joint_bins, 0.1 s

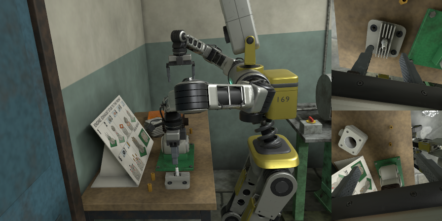R joints 113 69 -79 118 -66 114 -35, 329 -291 312, 0 0 -100, -100 0 0, 110. L joints 109 46 -119 127 92 -71 77, 341 163 104, 0 0 -100, -1 -100 0, 54. Torso joints 430. Base. Camera 234 1195 616, 12 -95 -30, -99 -10 -8

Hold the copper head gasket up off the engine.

128 128 128 128 128 128 128 255 134 123 138 124 142 120 128 110 128 128 128 128
